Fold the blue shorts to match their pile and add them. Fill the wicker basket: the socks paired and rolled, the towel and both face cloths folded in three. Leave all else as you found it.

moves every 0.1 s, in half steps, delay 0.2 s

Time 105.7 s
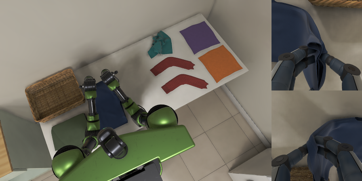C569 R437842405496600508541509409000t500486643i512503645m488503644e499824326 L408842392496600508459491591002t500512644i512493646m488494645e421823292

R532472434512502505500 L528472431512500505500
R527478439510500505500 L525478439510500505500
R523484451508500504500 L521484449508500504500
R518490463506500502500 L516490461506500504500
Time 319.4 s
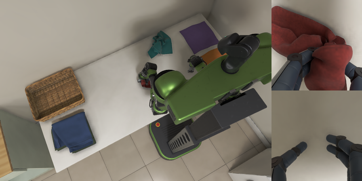C569 R607873447500600500487500401039t500472645i512527647m488527647e642801354 L510881422515599504403516479006t500533643i512510641m488510641e530803340

L506504498497500514500
L506504498495500518500
L504502498497500518500
L504502498497500512500
hold
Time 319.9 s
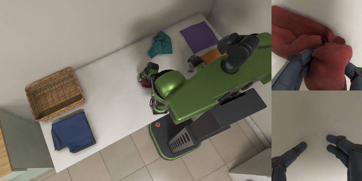C569 R607874448500600500487500401039t500472645i512527647m488527647e642802354 L511882422508600502403509479005t500533643i512510641m488511641e530803341

hold
hold
hold
L500500498
hold
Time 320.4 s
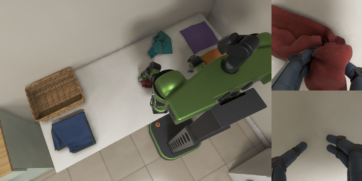C569 R607874447500600500487500401039t500472645i512527647m488527647e642801354 L511882422503600501402503479005t500533643i512510641m488511641e531803342

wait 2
R504496500500502500500 L500498498500500504500
R508492502500504500500 L502494498498500508500
R514486505500506500500 L504488498497500514500
R518482505500508500500 L504484500497500518500
R524478505500512500500 L506482500497500522500
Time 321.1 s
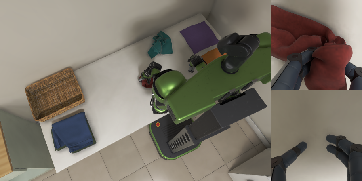C569 R608873448500600500486500401039t500472645i512527647m488527647e642801354 L511882421500600500402500479005t500533643i512510641m488511641e531803342

R528474508500514500500 L506482500495500526500
R530472510500516500500 L508482498492500528500
R530472510500514500500 L510482501492500530500
R532472510500514500500 L514484501494502530500
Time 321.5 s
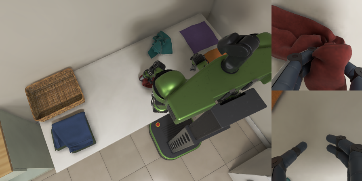C569 R612869449500600500479500402039t500472645i512527647m488527647e641801353 L512879422487599497403486479005t500533644i512510641m488511641e532803343

R532472510500514498500 L514486501494502530500
R530472510500516498500 L516488501494502530500
R530470510500516498500 L516490501492500530500
R530472510500516500500 L516496501492500530500
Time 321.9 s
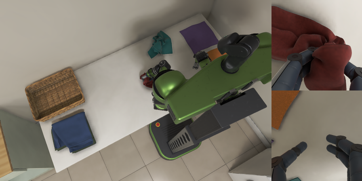C569 R617864451500600500470500405039t500472645i512527647m488527647e639801353 L514876422469595494407468481005t500532644i512510641m488511641e534802347

R532470510500516500500 L516498501494502530500
R530472510500514500500 L516500501494502530500
R530472510500514500500 L516500499494502528500
R530472508500514498500 L518500501494502528500
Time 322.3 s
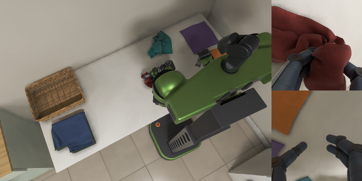C569 R623859454500600500461500408039t500472645i512527647m488527647e638802354 L516875422452587490414451483005t500532644i512510640m488511640e537801353

R530472508500516498500 L518502501494504528500
R528474508500514498500 L518502501495502526500
R524476507500512500500 L514502501497500522500
R518482505500508500500 L510500501497500518500
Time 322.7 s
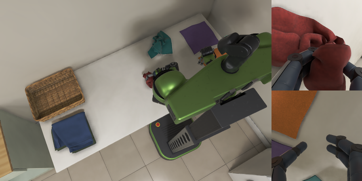C569 R628854455500600500453500412039t500472645i512527647m488527647e636802355 L519875423437577488424436487004t500532644i512511640m488511640e542798361

R512486503500506500500 L508500498497500514500
R506492500
hold
hold
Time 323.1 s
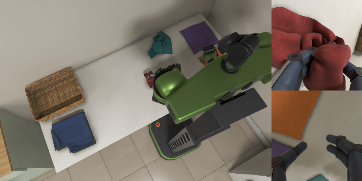C569 R631851457500600500448500415039t500472645i512527647m488527647e635802356 L521875423429570487432428488004t500533644i512511640m488511640e548792371

hold
hold
hold
L498498498
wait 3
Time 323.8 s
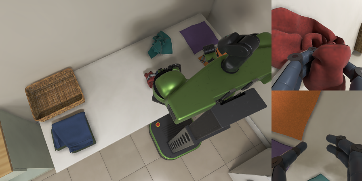C569 R631851457500600500448500415039t500472645i512527647m488527647e635802357 L521875423429569487432428488004t500533644i512511640m488511640e549791373

L500498498t500479494i500505497m500505497
L504498498t500497501i500476508m500476508
L506496498500500498500t500519503i500447510m500447510
L506496498t500529502i500436504m500436504
L506496498502500496500t500527500i500451498m500451498
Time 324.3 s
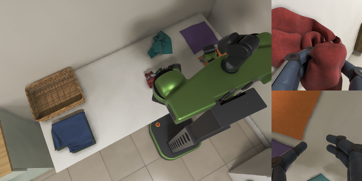C569 R631851457500600500448500415039t500472645i512527647m488527647e635802357 L521875423429569487432428488014t500530644i512499645m488499645e549791373

L506496498502500494500t500513499i500468495
L506502496i500472495m500481496
L504504498500500494500i500473495m500482497
L506504498500500494500i500473495m500482497
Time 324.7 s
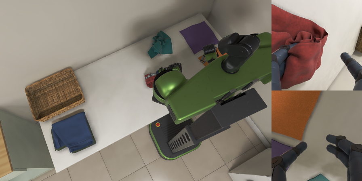C569 R631851457500600500448500415039t500472645i512527647m488527647e635802357 L523874423431571488430430487089t500559646i512455648m488451647e548793370

L504504496500500492500i500473494m500483497
L504506496502500492500i500473494m500483497
L504506494503500490500i500474494m500484497
L502508494503500488500i500475495
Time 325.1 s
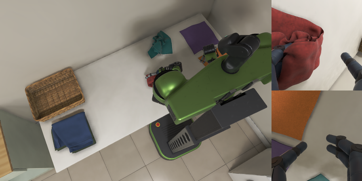C569 R631851457500600500448500415039t500472645i512527647m488527647e635802357 L524873424435575488426434487097t500559646i512446646m488444646e547794367

L502508496503500488500m500487498
L502510496501500488500i500478495
L502508496503500488500m500492499
L500508494503500488500i500482495m500494499
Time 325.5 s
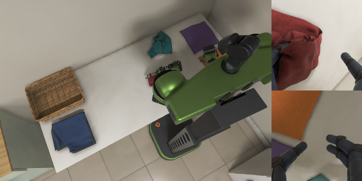C569 R631851457500600500448500415039t500472645i512527647m488527647e635803357 L525873424442580489421441486104t500559646i512439645m488437645e544797363

L500506496503500488500i500484496m500496499
R500498498 L500504496503500488500m500499500
L500502496503500488500i500490498m500502501
L498500496503500488500i500493498m500505501
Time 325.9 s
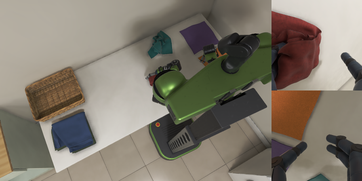C569 R631851457500600500448500415039t500472645i512527647m488527647e635803357 L526873424449586491416449485110t500559646i512433645m488432645e542799359

L498498496503500486500i500498500m500508502
L500498496503500484500i500502501m500507501
L498496496503500484500i500506502m500505501
L498496496503500482500i500510502m500503500
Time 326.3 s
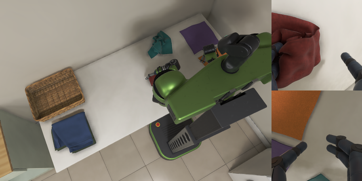C569 R631851457500600500448500415039t500472645i512527647m488527647e635803357 L526873424457590492411457484110t500559646i512427644m488437646e540800355

L496496498505500482500i500511502
L496496498505500482500i500509501
L494494498503500482500
L494490498503500482500
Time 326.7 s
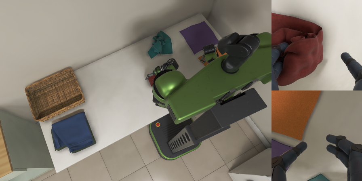C569 R631851457500600500448500415039t500472645i512527647m488527647e635803357 L526873424467594494407467483103t500559646i512438646m488441647e538801351

L496490496503500482500
L496488498505500482500
L496488498505500482500
L494488498503500484500
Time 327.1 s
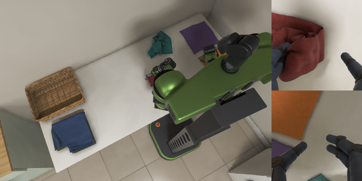C569 R631851457500600500448500415039t500472645i512527647m488527647e635803357 L525872424478597495404478483101t500559646i512441646m488442647e536802348

L494484498503500486500
L496480498503500486500
L496478496503500486500
L496474496503500486500
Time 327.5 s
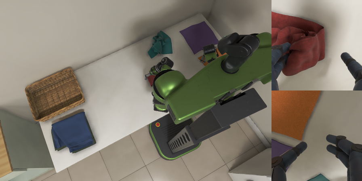C569 R631851457500600500448500415039t500472645i512527647m488527647e635802357 L524869424488599498402487482101t500559646i512441646m488442647e534803345

L494470496503500488500
L496468498503500490500
L496468498503500490500
L498478498
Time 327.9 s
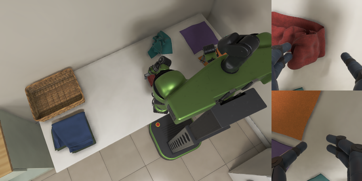C569 R631851457500600500448500415039t500472645i512527647m488527647e635803357 L524864423496600499402496482101t500559646i512441646m488442647e533803342

L498488498
hold
hold
hold
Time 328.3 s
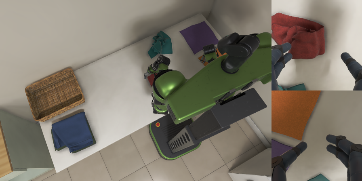C569 R631851457500600500448500415039t500472645i512527647m488527647e635803357 L524861423499600500402499482101t500559646i512441646m488442647e532803341

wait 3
L498500498500500498500t500495500i500506500m500505500
L498500498500500496500t500488500i500513500m500512500
L496500496500498494500i500513500m500512500
L494500496502498492500t500489500i500513500m500512500
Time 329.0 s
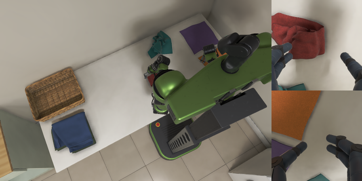C569 R631851457500600500448500415039t500472645i512527647m488527647e635802357 L524861423500600500402500482095t500557646i512444646m488444647e532803341

L492500494502496492500t500489500i500513500m500512500
L492502494503496490500t500488500i500511500m500512500
L492504494503496488500t500495500i500505500m500505500
L492506494505496486500t500495500i500504500m500505500
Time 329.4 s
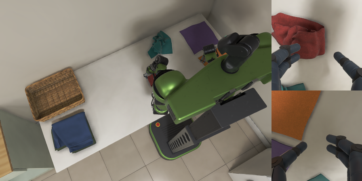C569 R631851457500600500448500415039t500472645i512527647m488527647e635802357 L523861423505600501402505481065t500542646i512461646m488460647e532803340

L492506494505496486500t500494499i500505500m500505500
L492508494503496486500t500497500i500502500m500502500
L492510494503496486500t500493499i500505500m500505500
L492510494503496486500t500501500i500499500m500499500
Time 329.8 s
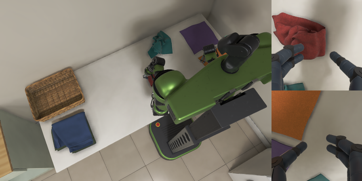C569 R631851457500600500448500415039t500472645i512527647m488527647e635802357 L521863422513599503403513478051t500534645i512467646m488466647e531804338

L494512496505496486500m500499500
L496512496505496486500
L496514496503496486500
L498514496503496486500
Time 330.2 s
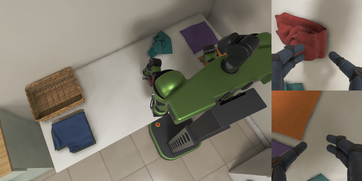C569 R631851457500600500448500415039t500472645i512527647m488527647e635802357 L520865422521598506405522476050t500534645i512467646m488467647e531804337

L498516498503496490500
L498518498502498492500
L500520498502498494500
L500524498502500494500
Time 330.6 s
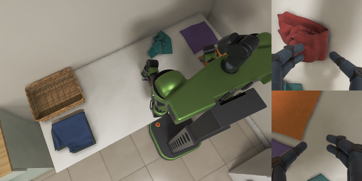C569 R631851457500600500448500415039t500472645i512527647m488527647e635802357 L520867422528596508408529475051t500535645i512466646m488466647e530804336

L500528498502498494500
L500530496
L500530498502498496500
L502530498502500496500
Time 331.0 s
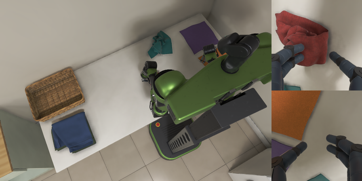C569 R631851457500600500448500415039t500472645i512527647m488527647e635803357 L520872422532594509409533474051t500535645i512466646m488466647e530804336

L502526500502500494500
L502522498
L500518498
L500514498
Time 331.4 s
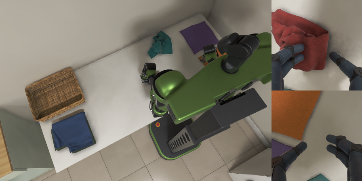C569 R631851457500600500448500415039t500472645i512527647m488527647e635803357 L521877422535593510410536474051t500535645i512466646m488466647e530804336

hold
hold
L502502498500500498500
hold
Lt500501501
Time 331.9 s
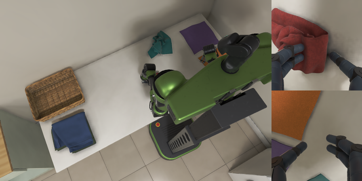C569 R631851457500600500448500415039t500472645i512527647m488527647e635802357 L520879422535593510411536474051t500534645i512466646m488466647e530804337

L502502498500500500500t500497501i500504500m500504500
L504504500500500506500t500496500i500505500m500505500
L508506500497500512500t500495500m500505500
L510506501497500514500t500495500i500505500m500505500
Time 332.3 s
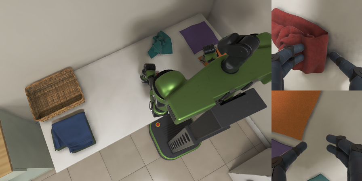C569 R631851457500600500448500415039t500472645i512527647m488527647e635803357 L520879422535593510411537474049t500533645i512467646m488467647e530804337

L512506501495500514500t500496500i500505500m500505500
L510506501497500512500t500496500i500505500m500505500
L508506500498500508500t500496500i500505500m500505500
L506504498498500504500t500496500i500505500m500505500
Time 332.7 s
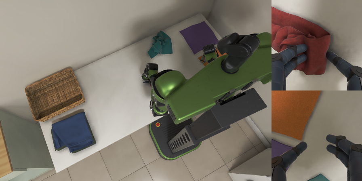C569 R631851457500600500448500415039t500472645i512527647m488527647e635803357 L522880422528596508408529474037t500527645i512473646m488473647e530804338

L506504498t500496500i500505500m500505500
L506504498t500496500i500505500m500505500
L506504498t500496500i500505500m500505500
L504504498t500496500i500505500m500505500
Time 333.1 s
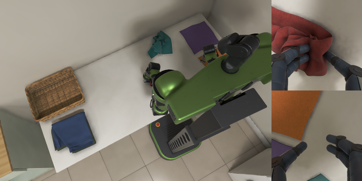C569 R631851457500600500448500415039t500472645i512527647m488527647e635802357 L523881422525597507407526473027t500522645i512478646m488478647e530803339

L504504498t500496500i500505500m500505500
L504506498t500496500i500505500
L504506498t500496500i500505500m500505500
L504506498t500496500i500505500
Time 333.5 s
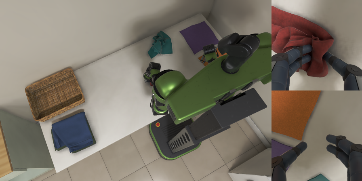C569 R631851457500600500448500415039t500472645i512527647m488527647e635802357 L524881423525597507407526473018t500518645i512483647m488482646e531803339

L504506498t500496500i500506500m500499500
L504508498t500495500i500506499m500499500
Lt500495500i500507499
Lt500495500i500502499m500498501
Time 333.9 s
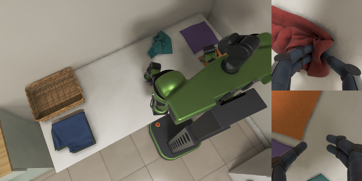C569 R631851457500600500448500415039t500472645i512527647m488527647e635802357 L524881423525597507407526473012t500514645i512486647m488484646e531803339

Lt500494500
Lt500493497i500507498m500503500
Lt500482490i500517493m500513496
Lt500473482i500526488m500522491
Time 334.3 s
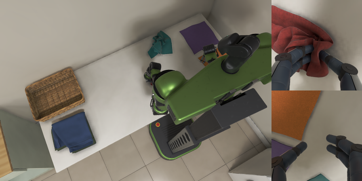C569 R631851457500600500448500415039t500472645i512527647m488527647e635803357 L525881423525597507407526473009t500511646i512487647m488483646e531803340

Lt500472481i500528486m500524490
hold
Lt500474483
hold
L500506496
L500502496498500504500
L502494498498500508500
L504486498497500512500
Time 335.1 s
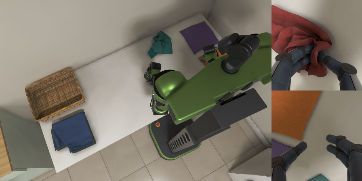C569 R631851457500600500448500415039t500472645i512527647m488527647e635803357 L525881423525596507407526473002t500506644i512488647m488486645e531803340

L508476500495502516500
L512468501495502520500
L516464501493504524500
L518462501493504526500
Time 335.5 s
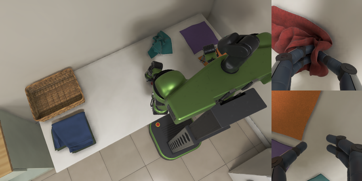C569 R631851457500600500448500415039t500472645i512527647m488527647e635803357 L525879423520598506406520473002t500506644i512489646m488486645e531803340

L520462503493504526500
L524466503493504524500
L526470503495504524500
L528474504495504524500m500520491
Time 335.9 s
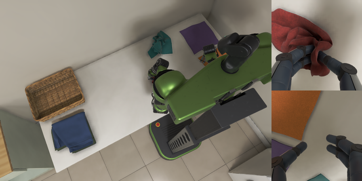C569 R631851457500600500448500415039t500472645i512527647m488527647e635803357 L528873424505600501403505475001t500507644i512489646m488487645e533803342

L530476504495504526500
L534480504495506524500
L536482506499510522500
L538486504501512520500
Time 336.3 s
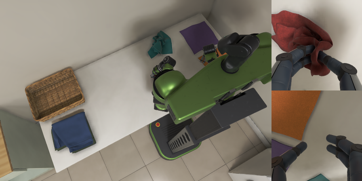C569 R631851457500600500448500415039t500472645i512527647m488527647e635803357 L532868424490599498403490477001t500507644i512489646m488487645e535802346

L538488504505516518500
L538494504503514518500
L538500504501512518500
L534504504499508518500
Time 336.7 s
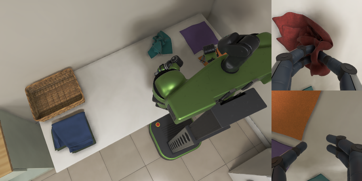C569 R631851457500600500448500415039t500472645i512527647m488527647e635802357 L539865426477597499404477484001t500507644i512489646m488487645e539802349

L530506506497504518500
L522506503497502514500
L516504501497500510500
hold
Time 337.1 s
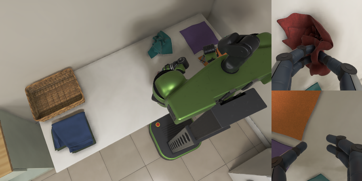C569 R631851457500600500448500415039t500472645i512527647m488527647e635803357 L545865427466594501407466489001t500507644i512490646m488487645e543800353

L502500498500500504500
L500500498
hold
hold
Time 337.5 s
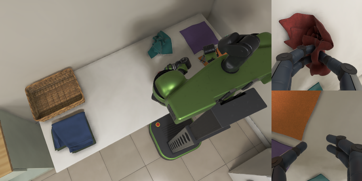C569 R631851457500600500448500415039t500472645i512527647m488527647e635802357 L547866427461592500408462490001t500507644i512490646m488488645e545799355

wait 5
L502500498502502500500
L502500498502504498500
L504500498502506498500
L504500498502506498500
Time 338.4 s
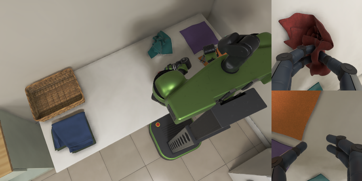C569 R631851457500600500448500415039t500472645i512527647m488527647e635802357 L547866427461592500408461490001t500507644i512490646m488488645e545799356

L504500498504506498500
L504500498504506498500
L504500498504506500500
L506502500502506500500
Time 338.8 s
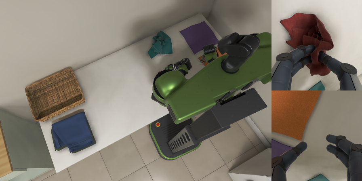C569 R631851457500600500448500415039t500472645i512527647m488527647e635802357 L548866427462592503408462493001t500507644i512490646m488488645e545800354

L506502500
L508502498500504500500
L508502498500502502500
L506502498
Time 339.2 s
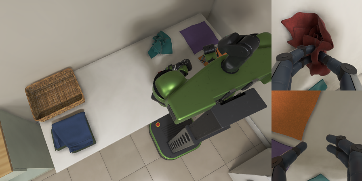C569 R631851457500600500448500415039t500472645i512527647m488527647e635803357 L549867428462592505407463495001t500507644i512490646m488488645e545800353

L506502500
L506502500500502502500
L508504500
L506504498
